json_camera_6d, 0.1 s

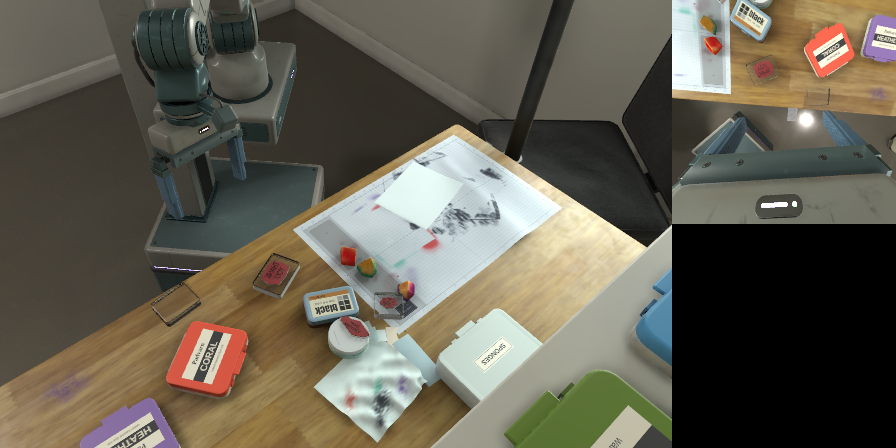R -189 -52 797, 6 78 62, -64 51 -58, 110. Camera 1495, 1 -66 -75
{"arm": {"position": [-0.189, -0.052, 0.797], "rotation": [0.767, 0.364, -0.529, -0.640, 0.506, -0.579], "gripper": 0.110}}

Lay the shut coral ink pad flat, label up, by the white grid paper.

{"arm": {"position": [-0.185, -0.015, 0.791], "rotation": [0.662, 0.405, -0.630, -0.748, 0.416, -0.518], "gripper": 0.110}}
